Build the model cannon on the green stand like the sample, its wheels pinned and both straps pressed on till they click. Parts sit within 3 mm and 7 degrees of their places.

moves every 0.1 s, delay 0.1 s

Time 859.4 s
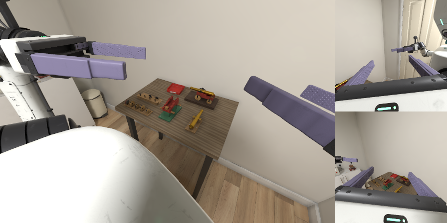C541 R549532297478507597595522520128e607562181 L486524308599507492493487401128e414594305 E552541

hold
B500500502
B500500508
B500500515
B500500523
B500500531
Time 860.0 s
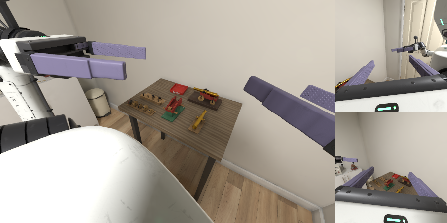C541 R549532297478507597595522520128e607562180 L486524308599507492493487401128e415594306 E552541

L499500500 B500500538
R499500501 B500500544
B500500550
B500500556
B500500562
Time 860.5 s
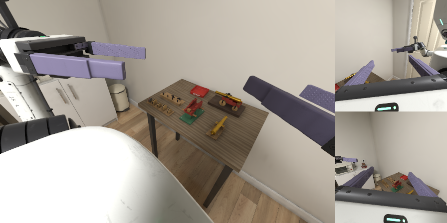C541 R549532297478507597595522520128e606562179 L486524308599507492493487401128e416594307 E552541

B500500567
B500500571
B500500574
B500500577
L499500500 B500500580
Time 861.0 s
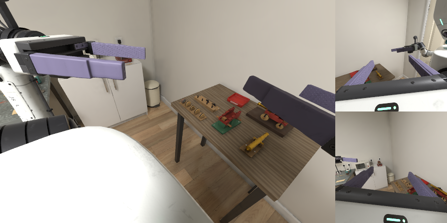C541 R549532297478507597595522520128e606562178 L486524308599507492493487401128e417594307 E552541

R499500500 B500500581
L500500500 B500500582
B500500582
B500500581
B500500580
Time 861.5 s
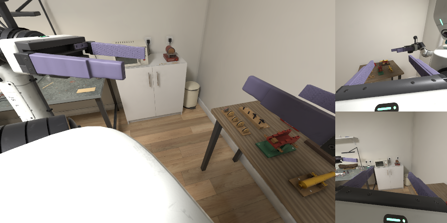C541 R548532297478507597595522520128e606562178 L486524308599507492493487401128e417594307 E552541

B500500578
B500500575
B500500571
B500500567
B500500562
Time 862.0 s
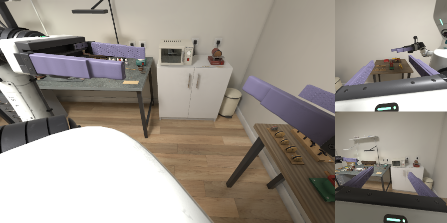C541 R548532297478507597595522520128e606562178 L486524308599507492493487401128e417594307 E552541

B500500557
R501500499 B500500552
B500500546
L501500500 B500500539
B500500531
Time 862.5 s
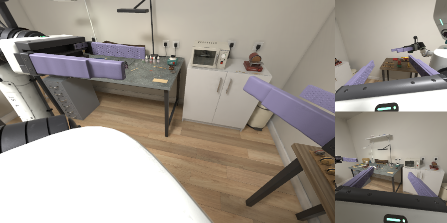C541 R549532297478507597595522520128e606562179 L486524308599507492493487401128e416594306 E552541

B500500524
B500500517
R501500499 L501500500 B500500509
B502500503
B511500500
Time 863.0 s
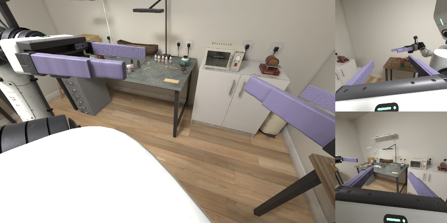C541 R549532297478507597595522520128e607562181 L486524308599507492493487401128e414594305 E552541

B523500500
B536500500
B546500500
B554500501
L501500500 B559500501
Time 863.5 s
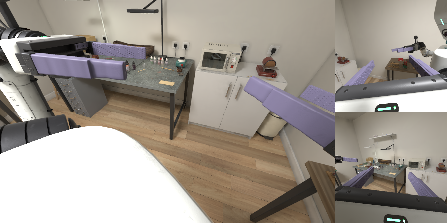C541 R549532297478507597596522520128e605562179 L486524308599507492493487401128e412594303 E552541

B562500501
B562500501
B559500501
B553500501
B545500500
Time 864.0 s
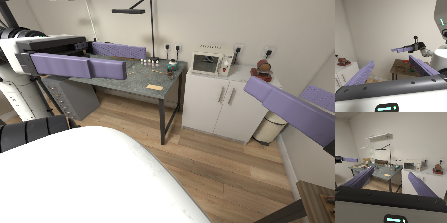C541 R549532297478507597595522520128e604562179 L486524308599507492493487401128e412594303 E552541

B535500500
B524500500
B511500500
B502500497
R498499499 B499500489
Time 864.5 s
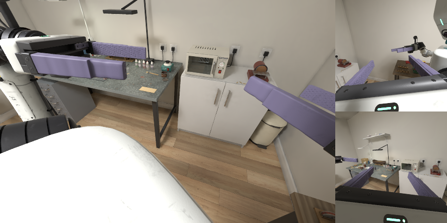C541 R549532297478507597595523520128e607562180 L486524308599507492493487401128e414594305 E552541

B499500478
B500500467
R501500499 B501500458
B501500450
R501500500 L501500500 B500500442
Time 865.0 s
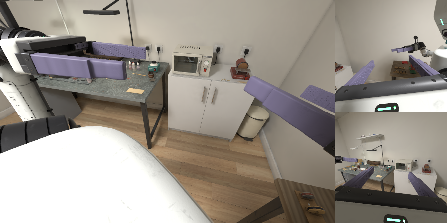C541 R549532297478507597595522520128e608562183 L486524308599507492493487401128e413594304 E552541

B500500435
B500500430
B500500427
B500500424
R500500499 L500500500 B500500422
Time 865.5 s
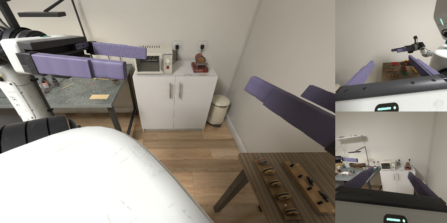C541 R549532297478507597595522520128e608562184 L486524308599507492493487401128e412594303 E552541

B500500422
B500500424
B500500427
B500500431
B500500437
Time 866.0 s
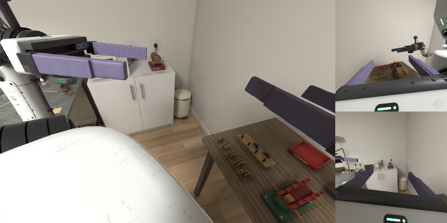C541 R549532297478507597595522520128e608562183 L487524308599507491492487401128e412594303 E552541

B500500444
B500500452
R499500501 B500500461
L499500500 B500500470
B500500480
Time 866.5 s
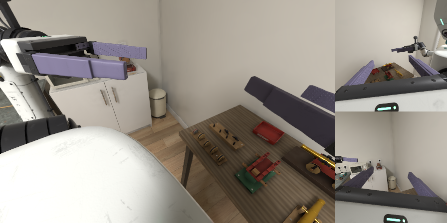C541 R549532297478507597595522520128e607562182 L486524308599507492493487401128e413594304 E552541

B500500491
L499500500
R499500501
hold
R500500500
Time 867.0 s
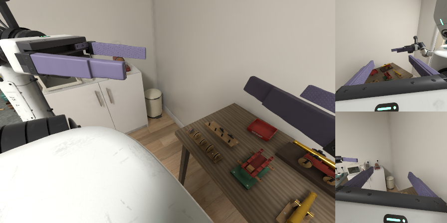C541 R549532297478507597595522520128e607562181 L486524308599507492493487401128e414594305 E552541

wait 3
R500502500 L500502500
R500507500e500507500 L500507500e500507500
R500513500e500513500 L500513500e499513501
R500519500e500519500 L500518500e499518501
R500523500e500522499 L500522500e501522498
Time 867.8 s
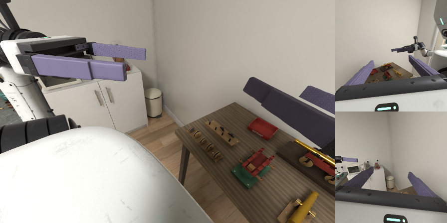C541 R549532297478507597595522520128e607562181 L486524308599507492493487401128e414594305 E552541

R500526500e499524498 L500526500e503526496
R500523500e499523499 L500524500e502523498
R500520500e500520500 L500520500e500520500
R500519500e500519500 L500519500e500519501
R500520500e500520500 L500520500e500520500
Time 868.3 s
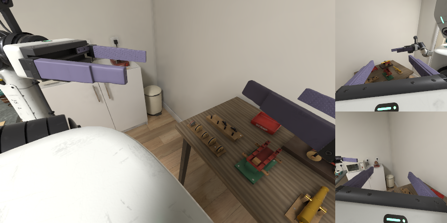C541 R549534297478507597595522520128e607564180 L486526308599507492493487401128e415596304 E552541

R500520500e500521500 L500521500e500520500
R500520500e500520500 L500521500e500520500
R500519500e500519501 L500518500e499519501
R500519500e500519501 L500518500e499518501
R500520500e500520500 L500520500e500520500
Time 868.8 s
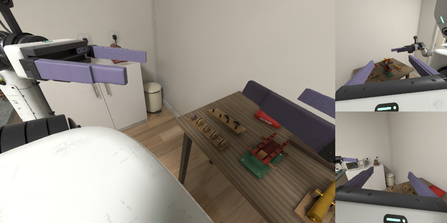C541 R549534297478507597595522520128e607564180 L486526308599507492493487401128e415596304 E552541

R500520500e500520500 L500521500e500521500
R500520500e500520500 L500520500e500520500
R500519500e500519500 L500519500e499519501
R500518500e501518501 L500518500e498518502
R500515500e501516502 L500514500e496514505
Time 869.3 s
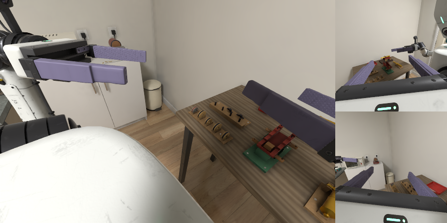C541 R549534297478507597595522520128e607564180 L486526308599507492493487401128e415596304 E552541

R500509500e501510502 L500508500e497509504
R500503500
L500501500
hold
hold
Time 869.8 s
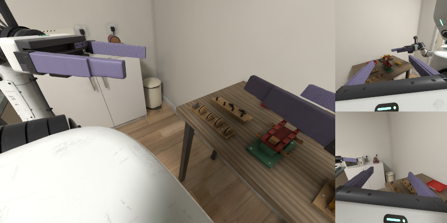C541 R549532297478507597595522520128e607562181 L486524308599507492493487401128e414594305 E552541

hold
E496500
E476499
E446497
E417495
E403495
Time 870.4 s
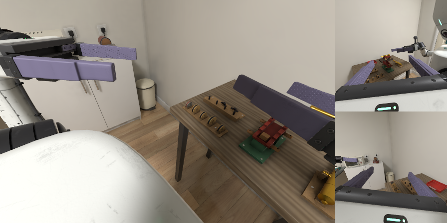C541 R542532301470507595593522528128e611562191 L479524306600507501502487401128e407594297 E547540

E409495
E436497
hold
hold
hold
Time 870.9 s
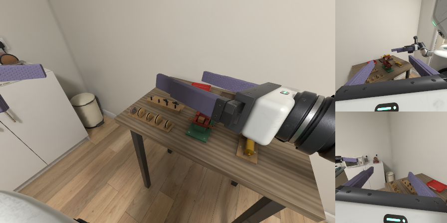C540 R508533312434507575574522564128e615563238 L448525291591507541542487410128e386595253 E523539

hold
hold
hold
R502509501503499503460 L506500507502503500460
R505520501506498506460 L513501515504507499460
R510531502509496508460 L519501524506511499460
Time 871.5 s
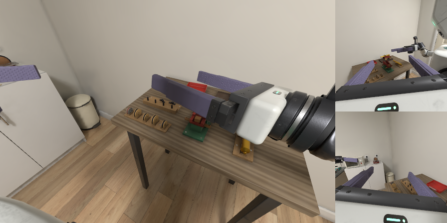C540 R507534312432505573572522566128e615565239 L448525291591506541541488410128e386595252 E522539

R511538503511494508500 L523502529507513499500
R513542509509490505500 L526505534507514500460
R515541515506487501460 L526508535507514501460
R515531519502487497465 L523511534507513502471
R511523519499488493500e508441524 L520512532506512503500
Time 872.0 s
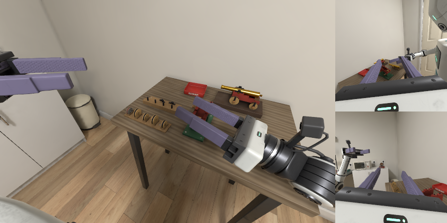C540 R514557317421487559557517580056e622563226 L462528309599503513513500401054e385590265 E522539

R505519520497489489500 L519515532506512504500
R500518521494490486500 L520519535506513505500
R497515521493491485500 L519521536505513506500
R494514519494493484500 L516523535505512508500
R491513518494495484500 L514526534505511509500
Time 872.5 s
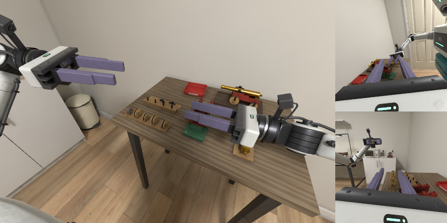C540 R515565327410507544544513589053e619540239 L472536325599510490489510401054e384579279 E522539

R487513517494496484500 L511529534505510509500
R483513517494497483500 L509532534504510511500
R479514517494498482500 L507535533504510513500
R475515516495500482500 L504537531504509514500
R470516514496502481500 L499539528503508515500
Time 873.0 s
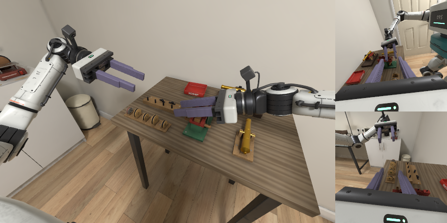C540 R506574338416542534541510591053e596515257 L478555345589533469463513408054e401567304 E522539

R467517513497503481500e438465517 L493540524503507516500e520478520
R466517512498504483500e435471513 L486541519503505517500e508476512
R470517509499504486500 L479539515503502517500e503482507
R481516505499502491500 L476536508502500516500e495488501
R492514502500501496500 L478531503501499513500e491493497
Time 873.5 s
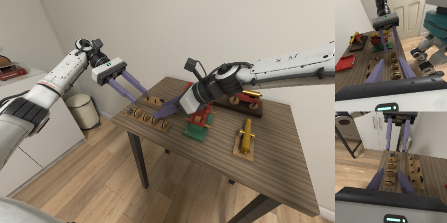C540 R490582344433566535547501588053e569503263 L473575355574556462451505413054e408559311 E522539

R498508501 L486523501501499508500
L494516501
L499508500
R500500499
hold
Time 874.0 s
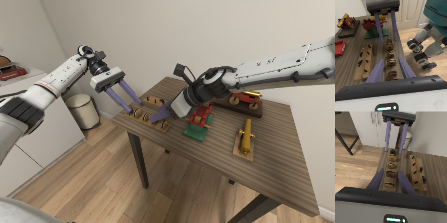C540 R488586344436568535548500588053e565504264 L466586356566565464452500412054e405558309 E522539

L500500500
hold
hold
R500507501 L500506501
R500513501500501500500 L500513501499500501500
R500515501 L501516501
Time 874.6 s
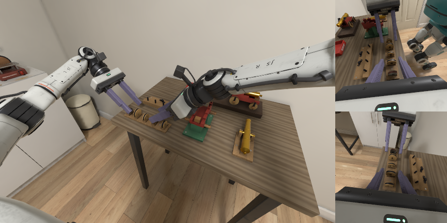C540 R488589345436568536549500587053e566505265 L466589356566566463452500412054e405559309 E522539

R500514500 L500514500500500500500
R500512500 L500512500
R500510500 L500510500
L500506500
hold
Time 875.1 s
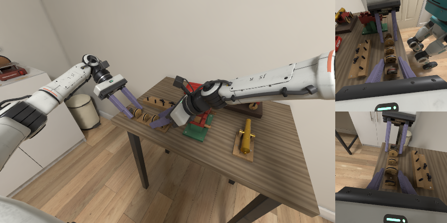C540 R488595344436568536549500587053e566509267 L467595356566565463452500412054e405561309 E522539

R500500500
R500500500500500500460 L500500500500500500460
R500500500499500500460 L500500500500500500460
R500500500500500500460 L500500500500500500460
R500500500500500500500
R500500499500500500461 L500500500500500500490
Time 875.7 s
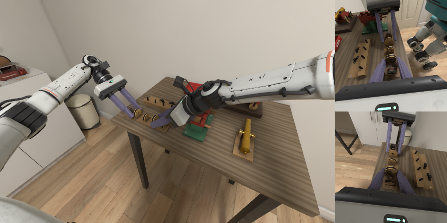C540 R488595345436568536549500587039e566509267 L467595356566565463452500412039e405561309 E522539

L500500500500500500490
R500500500 L500500500500500500490
hold
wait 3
R500498500 L500497500
R500495500 L500494500
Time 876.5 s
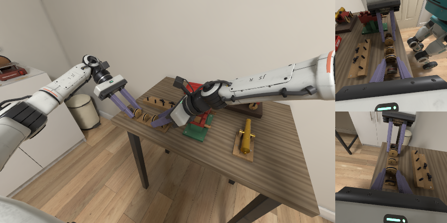C540 R488595344436568536549500587039e566509267 L467595356566566463452500412039e405561309 E522539

R500492500 L500492500
R500490500 L500491500
R503486500 L503487500
R507480500 L508483501
R517473500 L519481502
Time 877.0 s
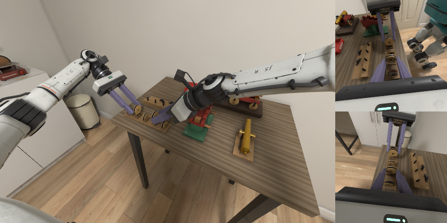C540 R490587345436568536549500587039e567504264 L468588357566566463452500412039e406559310 E522539

R526469499 L530480503
R535469499 L539485503
R540473497e528490483 L544491504
R545481495e538499484 L547496504
R548488493e541505484 L548500504
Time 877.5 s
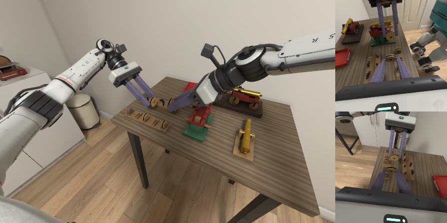C540 R507573343436568536549500587039e576497257 L487581358566566463452499413039e416557315 E522539

R549492492e541509483 L547502504
R549493493e539512483 L546503505
R550494493e536514483 L545505504
R550495493e531514483 L542509504
R548502495e526515486 L533513503
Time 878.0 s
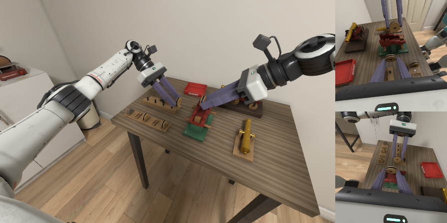C540 R534568339436568536549500587039e598502247 L512583360566565463451499413039e434555319 E522539

R543511499e522521492 L523514501
R530526506e514527503 L515510500
R517538511 L509504498
R509538511 L504501498
R505530510 L501500499
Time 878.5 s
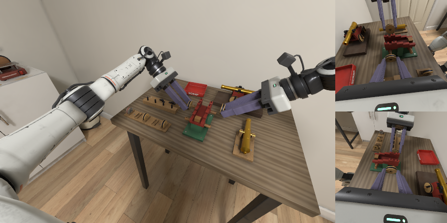C540 R551581341436568535548501588039e608515245 L522588360566566463452500412039e443556319 E522539

R500518508500500499500
R495508506
R495502503
hold
L500500500500500501500
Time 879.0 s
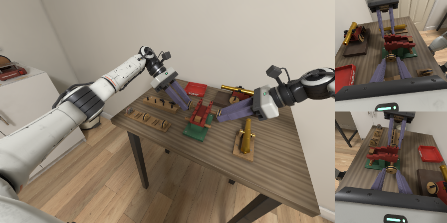C540 R551588344436569535548500588039e607521250 L522588360566566463452500412039e443556319 E522539

hold
hold
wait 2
R499500500500501501500 L502499499
R497500501 L504499498
R495500502 L506500497
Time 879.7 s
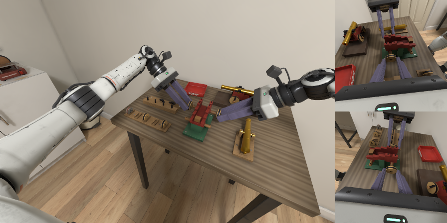C540 R550587345436568536549500587039e607521250 L523587360566566463452499412039e443556319 E522539

R494500503 L506501496
R496500502 L504500497
R498500501
L500500500
hold
